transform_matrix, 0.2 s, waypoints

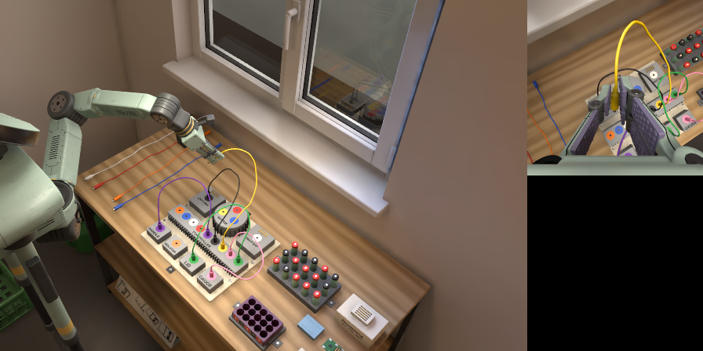R 707 -127 1079, 48 -28 -83, -51 -86 -1, 12. Base. Camera -35 -1012 2170, 52 47 -71, 70 -71 4
matrix: 0.714 -0.511 0.479 0.707 -0.430 -0.860 -0.276 -0.127 0.552 -0.009 -0.834 1.079; gripper: 0.012
base: 0.000 0.000 0.000

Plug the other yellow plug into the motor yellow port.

matrix: 0.765 -0.238 0.598 0.691 -0.187 -0.971 -0.147 -0.150 0.616 0.001 -0.788 1.061; gripper: 0.009
